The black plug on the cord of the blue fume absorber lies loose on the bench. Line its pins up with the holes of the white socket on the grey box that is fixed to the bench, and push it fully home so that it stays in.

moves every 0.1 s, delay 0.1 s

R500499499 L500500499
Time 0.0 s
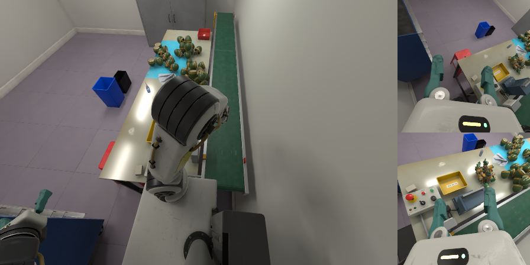C558 R486629365435555553537462585072e495542290 L393598260435548559567500574072e410597156

R499499499499500499500
R497500498498500497500
R494501497496499494500
R491501496495499491500e480494497
R488501495493499489500e472494496
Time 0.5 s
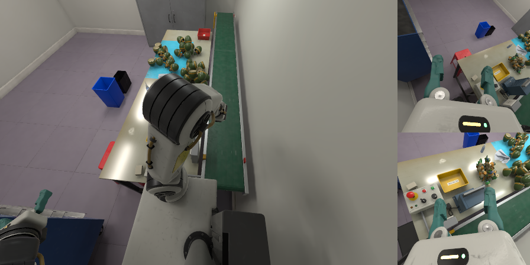C558 R484629364439562550534464587072e490541290 L393598260435548559567500574072e410598156

R487503494491499487500
R486505494490498485500
R485506494490498483500 L500499500
R485508494490499483500
R485509493490499482500
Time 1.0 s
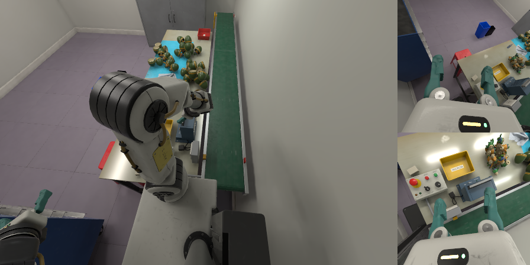C558 R478631362454580539524470592072e475539289 L393598260435548559567500574072e410597156

R486511494490498482500e470503498
R486513494490498482500
R487516495490499483500
R487519496490499483500
R487521497491499482500
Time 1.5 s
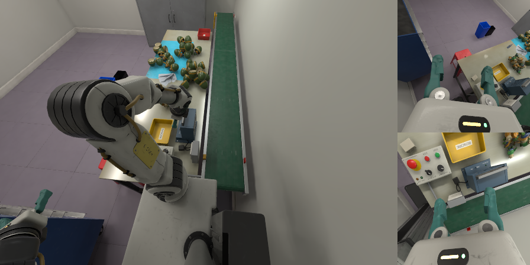C558 R471639359482596521514481597072e458541290 L393598260435548559567500574072e410597157

R487524497491499482500
R488529498491499482500
R488534498491498482484
R488538499492498482500
R488544500492498482500
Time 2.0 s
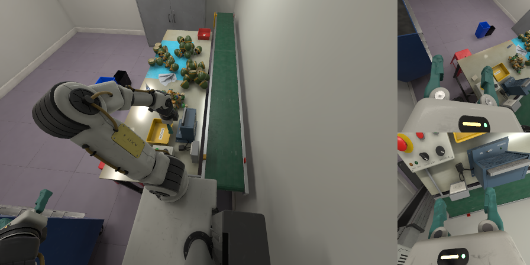C558 R464655358513599506507493599072e435554298 L393598260435548559567500574072e410597156

R489549501493498482500
R491553501494498483500
R493554501496498485500
R495555502497498488500
R497553503499499490500
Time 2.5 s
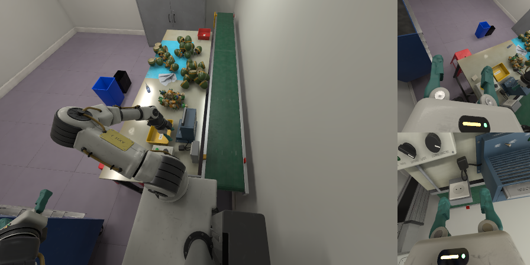C558 R460681359540592497504501600056e417582306 L393598260435548559567500574072e411597156

R500549503500499492500
R502542502501499493500
R504534502501500495500
R504526502502500497500
R504519502502500498500
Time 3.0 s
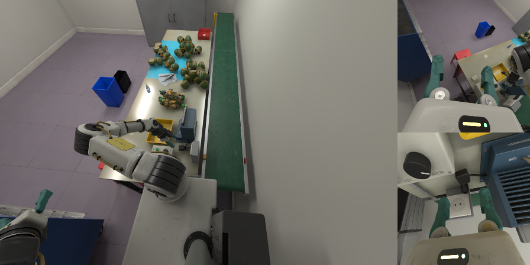C558 R461701360551586497504501600056e413602309 L393598260435548559567500574072e411597156

R503511501
hold
hold
hold
hold
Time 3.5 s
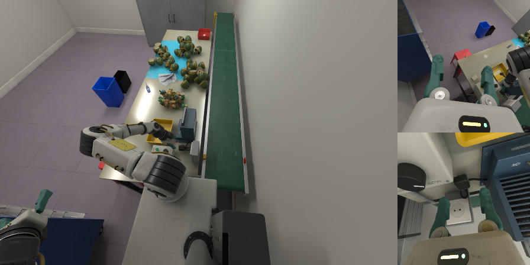C558 R462704361551586498504500600056e413605310 L393598260435548559567500574072e411597156

hold
R501498500
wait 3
R504504498
R507509498
R510515497500501501500
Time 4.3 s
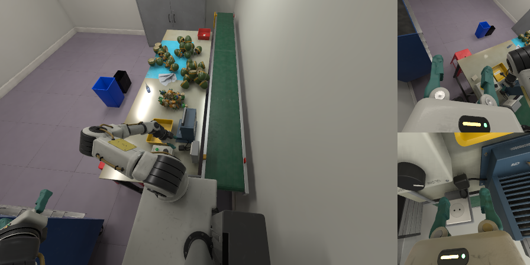C558 R462705360551586498504500600056e414606310 L393598260435548559567500574072e411597156

R511518498
R513520497
R513520497
R512518498
R510515498
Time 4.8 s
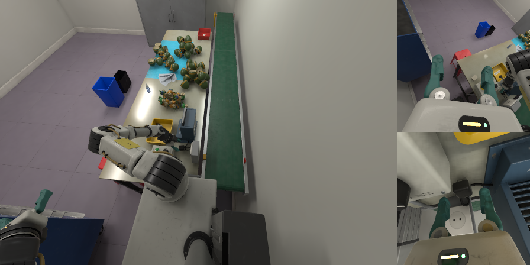C558 R468714360551586497505500600056e416613315 L393598260435548559567500574072e410597156

R508511499
R505507499
R503503499
hold
hold
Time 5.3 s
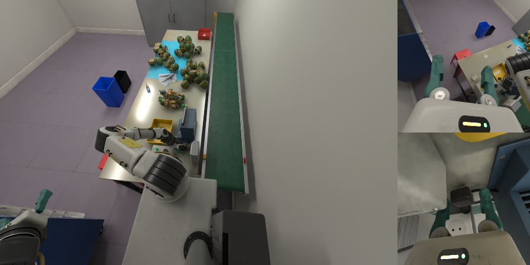C558 R471719359551586497505500600056e417615316 L393598260435548559567500574072e410597156

hold
R501499499500500501460
R501500499500500501460
R501500499500500500460
R500499499500500500460
R500499500500500500490
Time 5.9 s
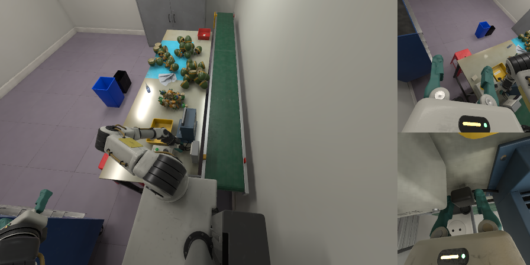C558 R471719359550586497505500600035e417615317 L393598260435548559567500574072e410597156

R501499500500500500490
R501499499500500500490
hold
hold
hold
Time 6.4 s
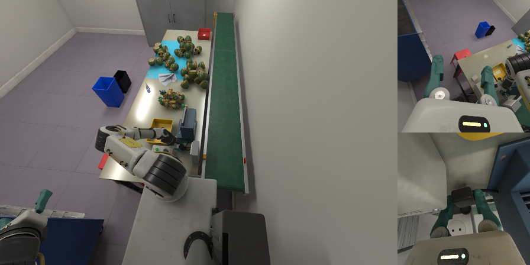C558 R470719359550586497505500600035e418615317 L393598260435548559567500574072e410597156

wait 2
R501494499503503500500
R502489499507507500500
R503487498511511499500
R503488497514515499500
R503490497518518499500
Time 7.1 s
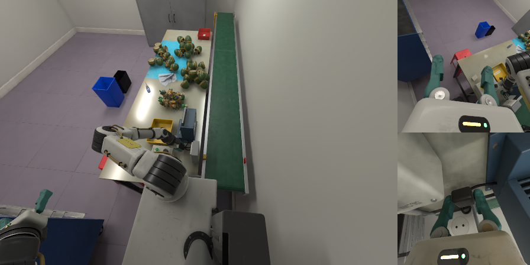C558 R471715359550586502518488598035e416613314 L393598260435548559567500574072e410597156

R503491497521521499500
R504492496522522498500
R504492496522523498500
R504493496522523498500
R504493496522523498500
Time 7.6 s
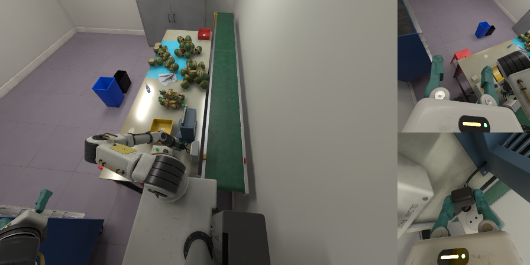C558 R472712358555583513550455574035e412615304 L393598260435548559567500574072e411597156

R504493495522522498500
R504493495522522499500
R504494495522523499500
R505494494521523499500
R505494494521523498500
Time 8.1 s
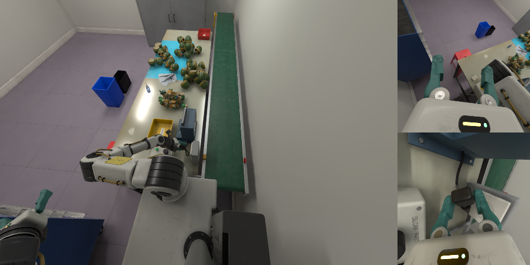C558 R474709357562576521569435530035e410624291 L393598260435548559567500574072e411597156

R505494494521523498500
R504494495522523498500
R504494495522523499500
R504495495522523499500
R504495494521523499500
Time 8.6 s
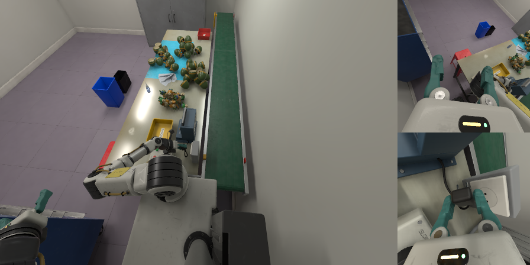C558 R475707355571567522571431482035e412632281 L393598260435548559567500574072e411597156

R504495495521523498500
R504495495522523498500e506512494
R504496495522523499500e503507500
R503496495522523499500e501502504
R503497495522523499500e501502506
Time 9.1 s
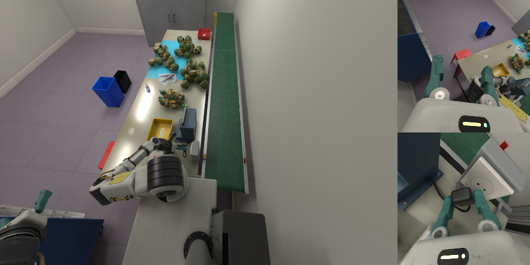C558 R477705353580558516551449431035e416639278 L393598260435548559567500574072e410597157

R502497495522523499500e501501507
R503498494522523499500e500500508
R503498495522522499500e500501509
R502499495522522498500e500501509
R502499496521522498500e500500511 L501499499
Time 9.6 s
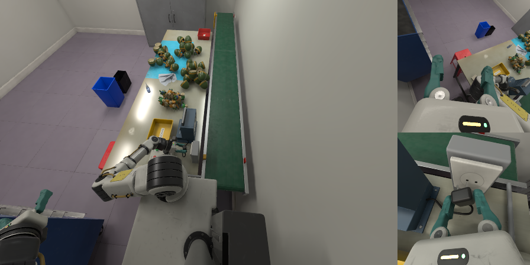C558 R478705350585552505518480404035e416640281 L393598260435548559567500574072e410597157

R502499496519519499500e500500510
R502500497516517499500e501501507
R502500497513513499500e500500506
R502501498509509499500
R502501499505505500500
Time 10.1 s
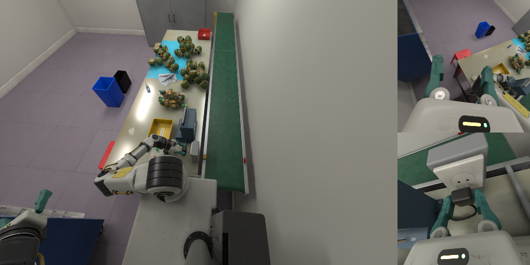C558 R478705349586551495492504400035e416640285 L393598260435548559567500574072e411597156

hold
hold
R501499499501500501500
R502499498502498503500
R503499498504497505500
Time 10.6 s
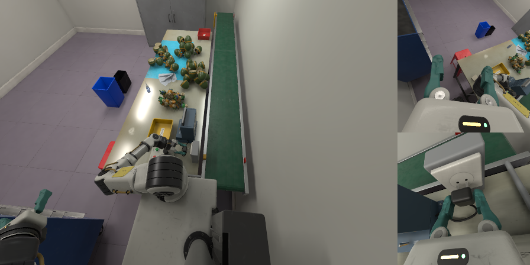C558 R479705349585552496491506401035e416639285 L393598260435548559567500574072e411597156

R504499498504497504500
R506499499
R506500499
R507500499
R507499499
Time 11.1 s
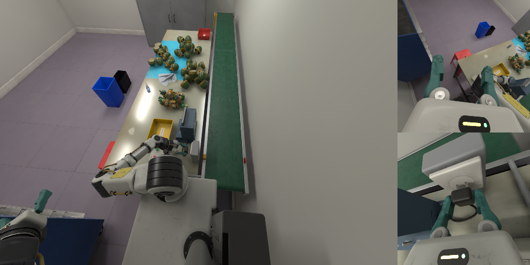C558 R481705348583555500493509401035e415638284 L393598260435548559567500574072e411597156

R507499499
R507499499498501500500
R508499499496502500500
R509499499495502501500
R511499498495502500500
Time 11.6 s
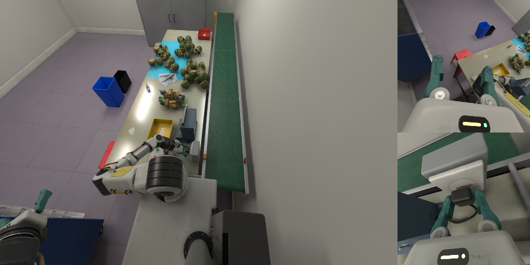C558 R483705348583556496492505400035e416638286 L393598260435548559567500574072e411597156

R511499498496501500500
R512499497
R511499497
R512499497
R513499497498501499500
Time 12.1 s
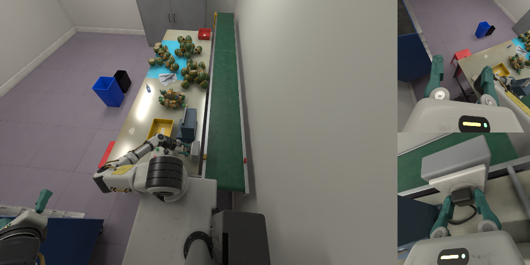C558 R485705348582557495492503400035e416638287 L394598260435548559567500574072e412597156

R514499497
R515499497
R516499497
R516499497
R515499497
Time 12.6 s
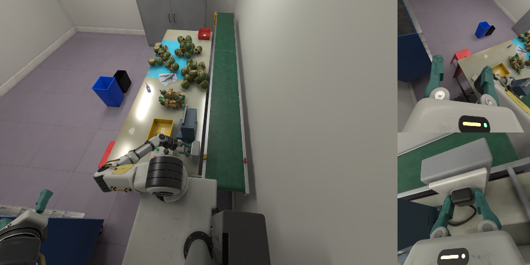C558 R486705348582557495492502400035e417638288 L394598260435548559567500574072e412597156

R516499497
R518499497
R502499499500500500500
R502499499500501499500
hold
